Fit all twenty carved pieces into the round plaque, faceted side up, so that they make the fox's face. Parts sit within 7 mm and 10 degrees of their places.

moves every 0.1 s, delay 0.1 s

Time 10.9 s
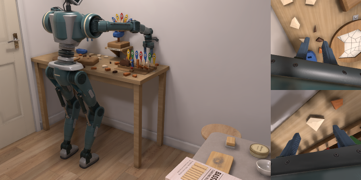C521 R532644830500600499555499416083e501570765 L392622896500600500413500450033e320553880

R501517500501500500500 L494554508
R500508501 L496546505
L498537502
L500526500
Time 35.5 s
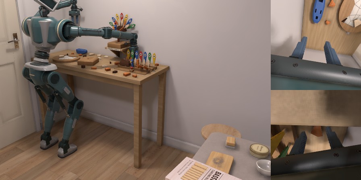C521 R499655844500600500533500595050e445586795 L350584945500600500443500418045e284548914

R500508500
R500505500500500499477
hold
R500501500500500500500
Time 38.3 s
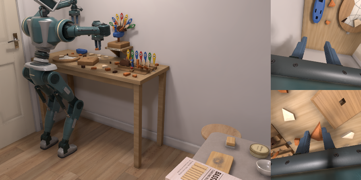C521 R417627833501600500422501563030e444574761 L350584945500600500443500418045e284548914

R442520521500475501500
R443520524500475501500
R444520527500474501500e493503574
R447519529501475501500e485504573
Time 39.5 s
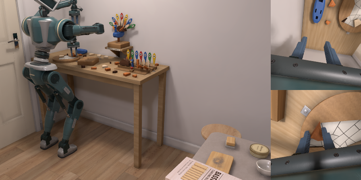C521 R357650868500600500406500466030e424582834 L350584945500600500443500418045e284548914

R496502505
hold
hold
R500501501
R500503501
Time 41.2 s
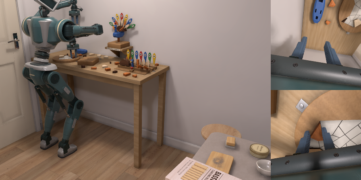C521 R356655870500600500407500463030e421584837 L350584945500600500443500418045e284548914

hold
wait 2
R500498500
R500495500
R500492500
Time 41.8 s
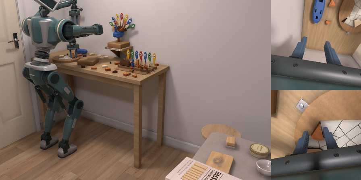C521 R356655870500600500407500463038e421584837 L350584945500600500443500418045e284548914

R500490500
R506487504500495500500
R513485508500490500500
R525487516500481500500
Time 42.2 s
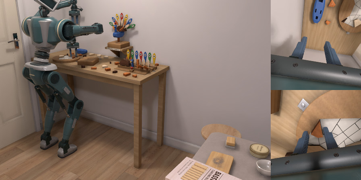C521 R356651871500600500408500460038e422582836 L350584945500600500443500418045e284548914

R536491522500472500530
R543495527500467500500
R544498528500465500500
R544500528500464500500
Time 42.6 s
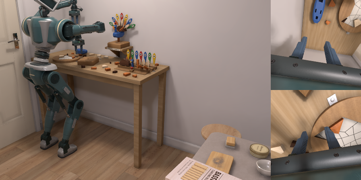C521 R370646879500600500428500431048e427578831 L350584945500600500443500418045e284548914

R545500528500464500500
R545501528500464500500
R545502528501464500500
R544504527501464500500
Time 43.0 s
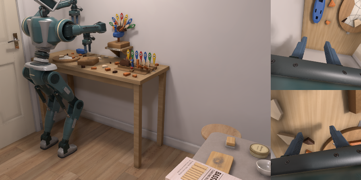C521 R389646891500600499471499404068e429579829 L350584945500600500443500418045e284548914

R543505527501465500500
R537508524500470499500
R531510519500475499500
R520511513500483499500
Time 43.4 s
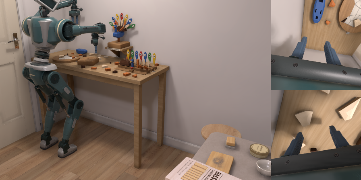C521 R407648902499600500519500402068e428581830 L350584945500600500443500418045e284548914

R511510507501490500500
R503507503
hold
hold
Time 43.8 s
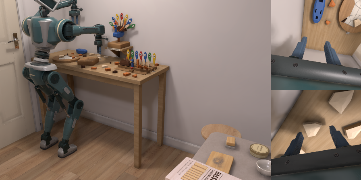C521 R413652905499600500536500407068e426584832 L350584945500600500443500418045e284548914

hold
hold
R500505502500498500500
R499510503500496500500
R499513503
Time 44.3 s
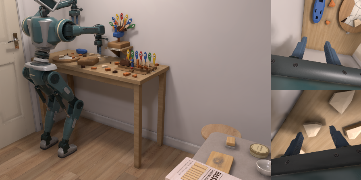C521 R413653906500600500537500407068e425584833 L350584945500600500443500418045e284548914

R499512502500498500500
R499509501
R500506500500500500477
hold
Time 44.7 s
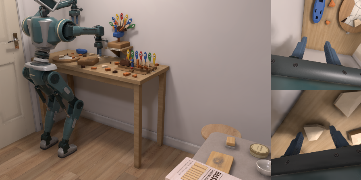C521 R412658906500600500540500408068e424587834 L350584945500600500443500418045e284548914

hold
hold
hold
hold
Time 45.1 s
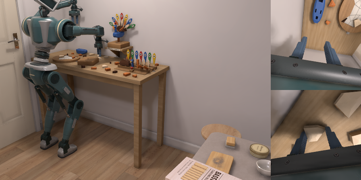C521 R413659906500600500539500408047e424587834 L350584945500600500443500418045e284548914

R500498500
R499492500
R497483500500499500500
R485475498500496500500
R471471496500493500500
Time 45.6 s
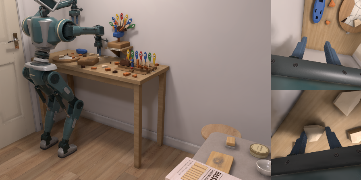C521 R412655906500600500540500408047e424586834 L350584945500600500443500418045e284548914

R456474494500491500500
R446480492500489500500
R440487491500487500500
R439491490500486500500
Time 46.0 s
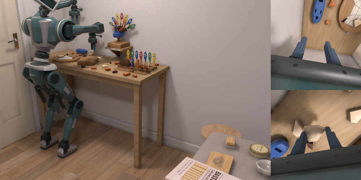C521 R395645904500600500551500414047e424580835 L350584945500600500443500418045e284548914

R439495490499486500500e481494517
R439497491499487500500e476496519
R438499491500488500500e473498520
R439500491500490501500e470499519
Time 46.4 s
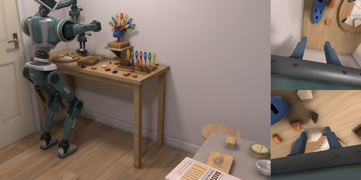C521 R369642900500600500567500426047e415578842 L350584945500600500443500418045e284548914

R440501491500494501500e468500519
R442504491
R449507492
R460511494500500500500
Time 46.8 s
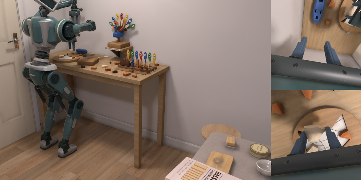C521 R344643897500600500574500433047e402578850 L350584945500600500443500418045e284548914

R476512497
R489512498
R497507499
hold
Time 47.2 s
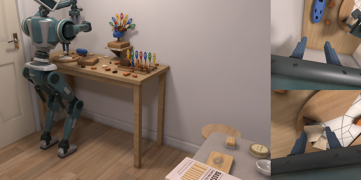C521 R332647895500600500574500433047e394581853 L350584945500600500443500418045e284548914

hold
R500501501
R500503501
R500505500
R500505500
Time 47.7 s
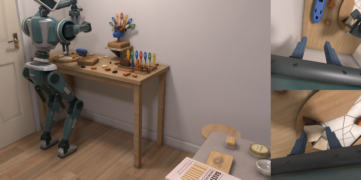C521 R332648895500600500574500433047e393581853 L350584945500600500443500418045e284548914

R500505500
R500506501
R500506501
R500506500
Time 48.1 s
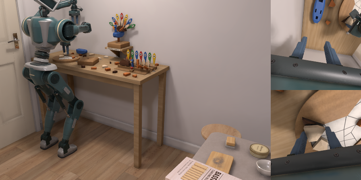C521 R332651895500600500574500433047e393583854 L350584945500600500443500418045e284548914

R500506499
R500506500
R500506500
R500505501
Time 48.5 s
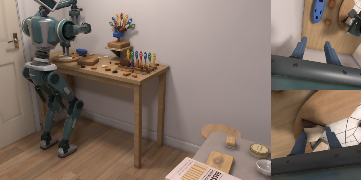C521 R332653895500600500574500433047e393584853 L350584945500600500443500418045e284548914

R500503502
hold
R500500501
hold
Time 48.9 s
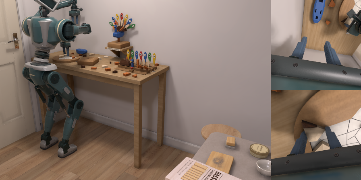C521 R332655896500600500574500433047e392585854 L350584945500600500443500418045e284548914

hold
R500500500500500500508
hold
hold
hold
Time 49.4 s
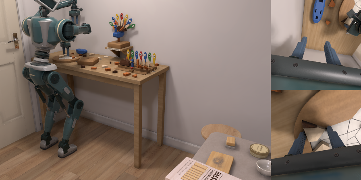C521 R332655896500600500574500433055e392585854 L350584945500600500443500418045e284548914

R500498500
R500496500
R501493500
R501490500
R503486499500504500500
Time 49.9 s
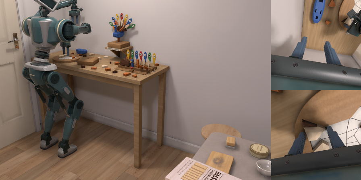C521 R332653896500600500574500433055e393584854 L350584945500600500443500418045e284548914

R509484495500511500500
R517485491500521500500
R524488486500530500500
R528491484500536500471
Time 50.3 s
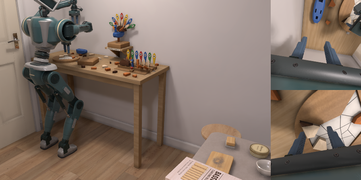C521 R336647894500600500563500422055e397580852 L350584945500600500443500418045e284548914

R529494483499537500500
R529496483499537500500
R529497483500538500500
R529497483500538500500
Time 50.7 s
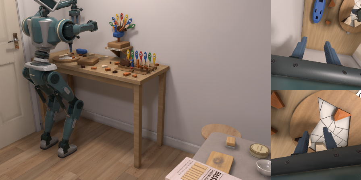C521 R347644887500600500515500401031e410578846 L350584945500600500443500418045e284548914

R529498483499538500500
R529499483499538500500
R529499483499538499500
R529499483499537499500
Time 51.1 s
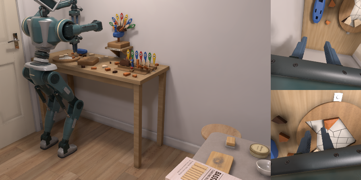C521 R360643879499600500460500408026e421576837 L350584945500600500443500418045e284548914

R530499483500538500500
R529500484500538500500
R529500484500537500500
R529500483499537499500
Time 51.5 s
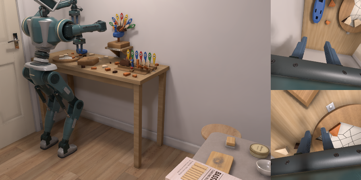C521 R372643872500600500418500443026e431576826 L350584945500600500443500418045e284548914

R529500483499537500500
R529500483500538500500e515497471
R529500484500538500500
R529500484499538499500
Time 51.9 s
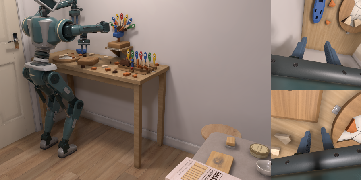C521 R385643865500600500400500494026e439576814 L350584945500600500443500418045e284548914

R529500483499537500500
R529500483500537500500
R529500483500537500500
R529501483499538499500
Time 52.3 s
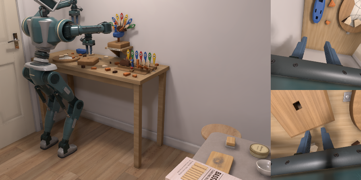C521 R397643858499600500412499547026e444576800 L350584945500600500443500418045e284548914

R529501484499538499500e505499470
R529501484500537500500e503498470
R529501484500537500500
R529502483500537500500
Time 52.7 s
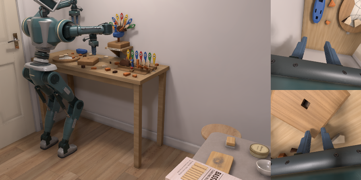C521 R409643851500600500450500586026e446576786 L350584945500600500443500418045e284548914

R529503483499538499500
R529503484499538499500
R529503484500537500500
R529504483500537500500
